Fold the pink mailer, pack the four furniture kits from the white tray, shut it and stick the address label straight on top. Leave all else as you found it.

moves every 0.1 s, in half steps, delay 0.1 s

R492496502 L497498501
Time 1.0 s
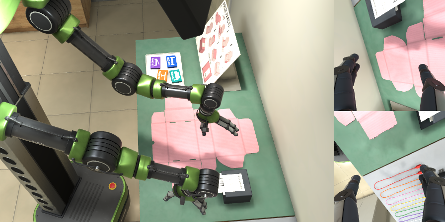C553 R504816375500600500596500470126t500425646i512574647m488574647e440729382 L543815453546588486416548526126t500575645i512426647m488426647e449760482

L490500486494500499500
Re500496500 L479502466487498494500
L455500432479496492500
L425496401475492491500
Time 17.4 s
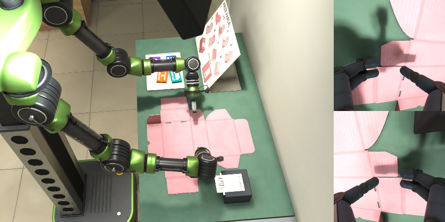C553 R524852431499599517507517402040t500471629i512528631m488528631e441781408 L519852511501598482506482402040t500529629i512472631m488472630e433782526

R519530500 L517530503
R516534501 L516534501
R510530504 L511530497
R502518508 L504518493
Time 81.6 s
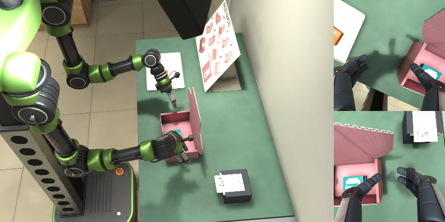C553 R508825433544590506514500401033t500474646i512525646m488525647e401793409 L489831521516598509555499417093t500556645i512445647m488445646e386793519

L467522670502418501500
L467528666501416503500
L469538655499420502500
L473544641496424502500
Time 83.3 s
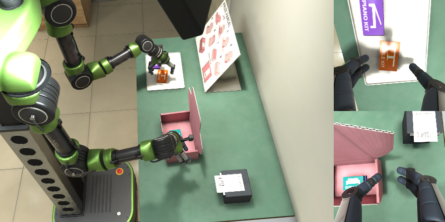C553 R508825433544590506514500401033t500474646i512525646m488525647e401793409 L480845569501599514599500489078t500548645i512453647m488453646e388793519

L497534505t500495500i500504500m500504500
L496540502t500497500m500504500
L497538501i500503500m500504500
L498530499t500491499i500507499m500508499
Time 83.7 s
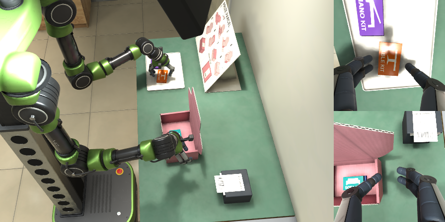C553 R508825433544590506514500401033t500474646i512525646m488525647e401793409 L480851570501599514599500489067t500542645i512457647m488458646e388793519

L498518499t500498500i500502500m500501500
L498508499t500501500i500501500
hold
hold
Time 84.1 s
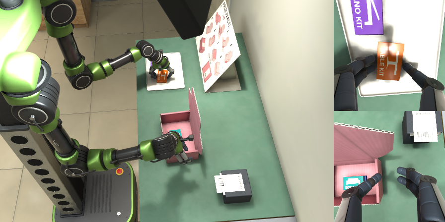C553 R508825433544590506514500401033t500474646i512525646m488525647e401793409 L480854570501599514599500489062t500540645i512460646m488462646e388793519

Lm500497501
hold
Lt500491500i500508500m500505501
Lt500489500i500511500
Lt500495500i500505500
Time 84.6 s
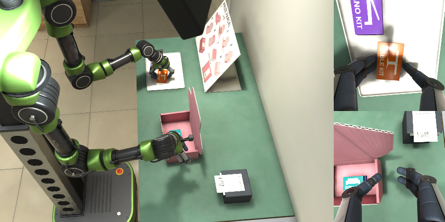C553 R508825433544590506514500401033t500474646i512525646m488525647e401793409 L480853570501599514599500489053t500534645i512465647m488463646e388793519

Li500499500m500505500
Lt500501500i500499500m500505500
hold
Lm500505500
hold
Lm500505500
Lt500495500i500504500m500503500
Lt500490498i500508499m500507499
Lt500486497i500511498m500511498
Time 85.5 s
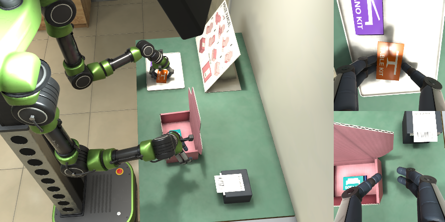C553 R508825433544590506514500401033t500474646i512525646m488525647e401793409 L480854570501599514599501489051t500533645i512465647m488464646e388793519

L500492500t500488497
L498474499t500488498i500512498m500512499
L500450493501506498500
L501424479503518499500t500488497
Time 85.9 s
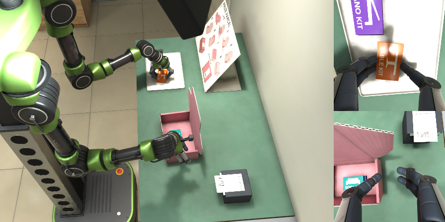C553 R508825433544590506514500401033t500474646i512525646m488525647e401793409 L480852570501599514599500489048t500532645i512466647m488466646e388793519

L508412446504536498500
L515412401506556499500
L521424360506572499500
L525440339504582498500
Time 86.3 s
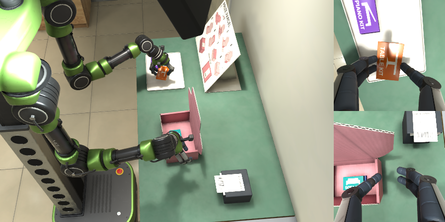C553 R508825433544590506514500401033t500474646i512525646m488525647e401793409 L482839561505599516595500469048t500532645i512467647m488466647e385793518

L529456329502584497500
L530468323501586498500
L530478320501584498500
L528486319498582499500
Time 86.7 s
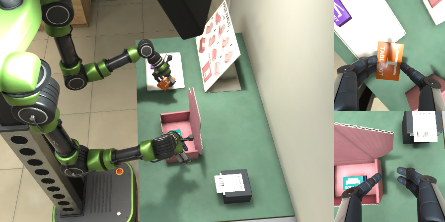C553 R508825433544590506514500401033t500474646i512525646m488525647e401793409 L487832534513598514571501430048t500532645i512467647m488466647e385793519

L526492318498580499500
L523496319497576501500
L523500316497568501500
L526504318498558503500
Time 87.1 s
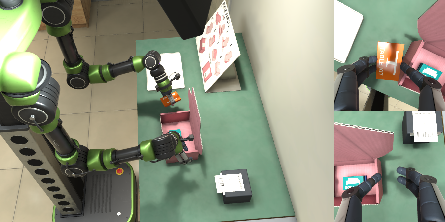C553 R508825433544590506514500401033t500474646i512525646m488525647e401793409 L491830505518598508535501406048t500532645i512467647m488466647e391793519

L528516327496542507500
L530536347496526510500
L525560381
L517580421497504505500
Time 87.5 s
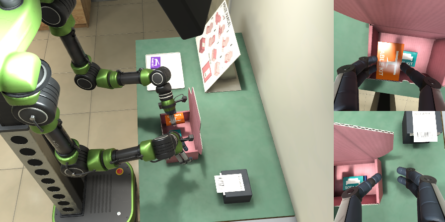C553 R508825433544590506514500401033t500474646i512525646m488525647e401793409 L496835476515599503513501401048t500532645i512467647m488466647e403792516

L507582455
L500570481
L499546494
L498524499
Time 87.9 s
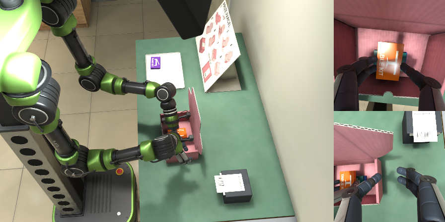C553 R508825433544590506514500401033t500474646i512525646m488525647e401793409 L497846471514599502512500401048t500532645i512467647m488466647e405792514

hold
hold
hold
Lt500494499i500506499m500506499
Lt500501500i500501500m500501500
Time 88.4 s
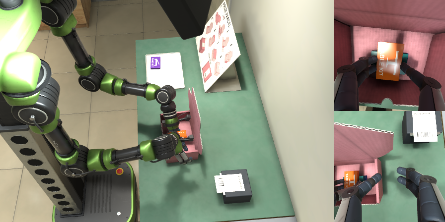C553 R508825433544590506514500401033t500474646i512525646m488525647e401793409 L497848470514599502512500401048t500532645i512467647m488466647e405792514

Lt500501500i500498500m500499500
Lt500502500i500497500m500497500
Lt500503500i500496500m500496500
L499500502t500506500i500495500m500493500
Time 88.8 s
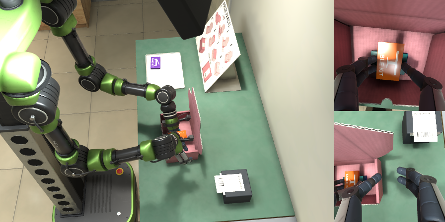C553 R508825433544590506514500401033t500474646i512525646m488525647e401793409 L497848470514599502512500401053t500535645i512464647m488465646e405792514

Lt500506500m500493500
Lm500493500
Li500499500m500494501
hold
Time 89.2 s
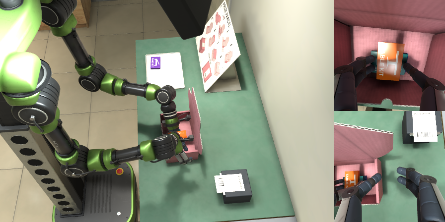C553 R508825433544590506514500401033t500474646i512525646m488525647e401793409 L497848470514599502513500401064t500541645i512460647m488459646e405792514

L497498501
L497494501
L499470502
L498428503m500501500
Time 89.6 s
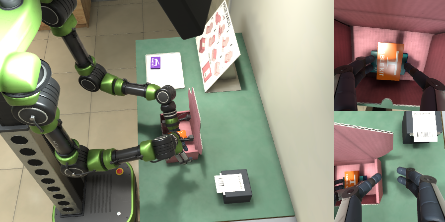C553 R508825433544590506514500401033t500474646i512525646m488525647e401793409 L497847470514599502512500401066t500541645i512460647m488456647e405792514

L496404518m500503500
L488406542500500496500m500504500
L478430585501494494500
L467458633503486492500
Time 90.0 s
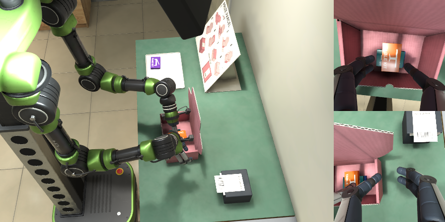C553 R508825433544590506514500401033t500474646i512525646m488525647e401793409 L496834474515599502513500401064t500541645i512460647m488459647e403792516

L464480666503470492500
L467492682501450494500
L471498682501436498500
L472500681502430501500
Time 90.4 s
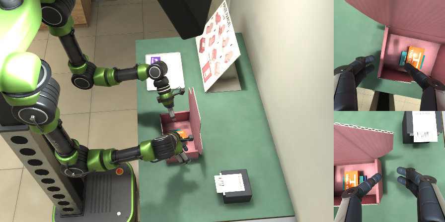C553 R508825433544590506514500401033t500474646i512525646m488525647e401793409 L492830500518598505530499405064t500541645i512460647m488460647e391793519

L470502680502430501500
L466504679502432501500
L460508678502434501500
L457512678502434501500
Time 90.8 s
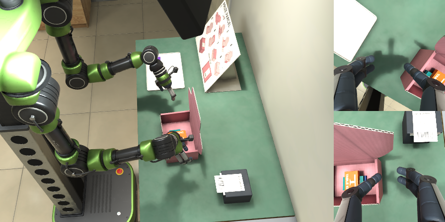C553 R508825433544590506514500401033t500474646i512525646m488525647e401793409 L487831528514598511563499422064t500541645i512460647m488460647e385793518

L454516676502436501500
L454520676502436501500
L452524675500436500500
L455526674499436502500
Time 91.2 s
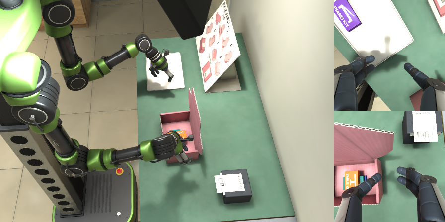C553 R508825433544590506514500401033t500474646i512525646m488525647e401793409 L480834560509599515588499452064t500541645i512460647m488460647e385793517

L456532668499436502500
L461538657498438503500
L466542634496444502500
L474540606497452501500
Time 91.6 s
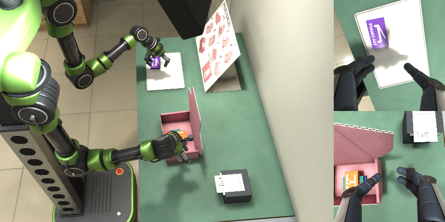C553 R508825433544590506514500401033t500474646i512525646m488525647e401793409 L474839583503599515598500481064t500541645i512460647m488460647e391793522

L482530574500466500500
L489518540
hold
L497502505
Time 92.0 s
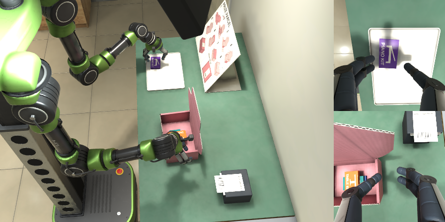C553 R508825433544590506514500401033t500474646i512525646m488525647e401793409 L471843594500599514600500499064t500541645i512460647m488460647e394793524

hold
L500498500500500500500
L500502500
L501516503
L501532506
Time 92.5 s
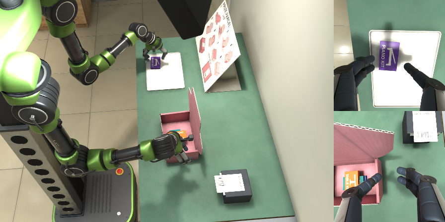C553 R508825433544590506514500401033t500474646i512525646m488525647e401793409 L471844595500599514600500499064t500541645i512460647m488460647e394793525

L501546506
L501548503
L498542499
L498530499
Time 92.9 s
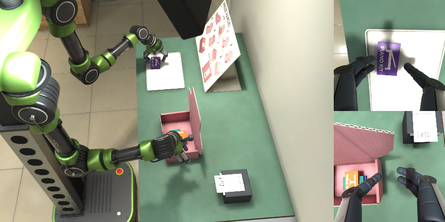C553 R508825433544590506514500401033t500474646i512525646m488525647e401793409 L472851596500599514600500499064t500541645i512460647m488460647e395793525

L498518499
hold
hold
hold
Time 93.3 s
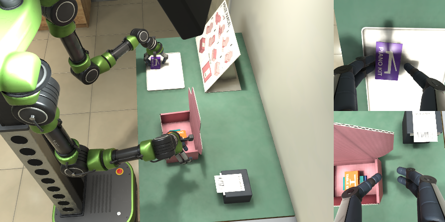C553 R507825433544590506514500401033t500474646i512525646m488525647e401793409 L472853596500599514600500499064t500541645i512460647m488460647e395793525

Lt500496501i500504500m500504500
Lt500489501i500511500m500511500
Lt500496500i500503500m500503500
Lt500492498i500506499m500509499
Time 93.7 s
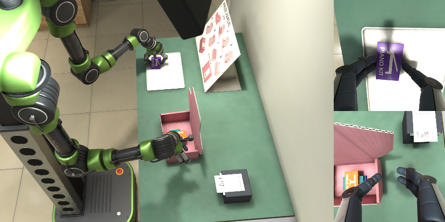C553 R508825433544590506514500401033t500474646i512525646m488525647e401793409 L471853596499599514600501499054t500535646i512466647m488462647e395793526

Lt500488497i500509498m500512498
Li500511498
L498498499t500488498i500513498m500511499
L498482499
L499460497
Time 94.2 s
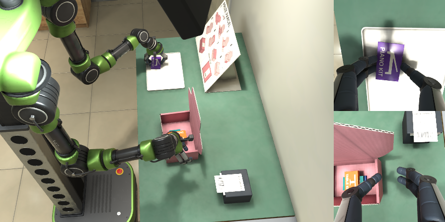C553 R508825433544590506514500401033t500474646i512525646m488525647e401793409 L471854596500599514600501499049t500532645i512467646m488466646e395793525

L501436484501510498500
L505422461503524499500
L515418408506542499500
L525424358506556499500
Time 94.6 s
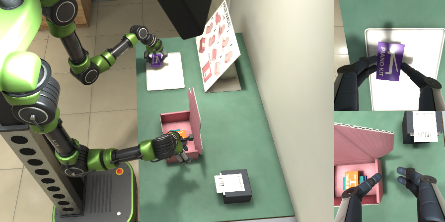C553 R508825433544590506514500401033t500474646i512525646m488525647e401793409 L472844592501599515600500492048t500533645i512467646m488467646e393793523

L534438325506564499500
L537452316503566499500
L542464316501566498500
L544472316498566499500
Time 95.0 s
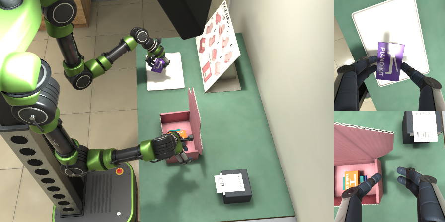C553 R508825433544590506514500401033t500474646i512525646m488525647e401793409 L478835566507598517591500459048t500533645i512467646m488467646e385793517

L546478314498566499500
L545484311498566499500
L543488310498566499500
L540492311498568499500
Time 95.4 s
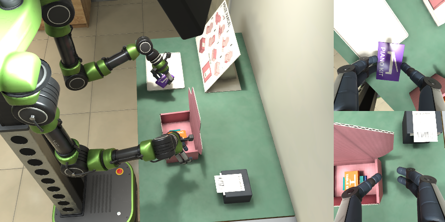C553 R508825433544590506514500401033t500474646i512525646m488525647e401793410 L485831537513598514571500430048t500533645i512467646m488467646e384793518

L533496311498570499500
L527498309498574499500
L525498308498576499500
L524502310497572501500
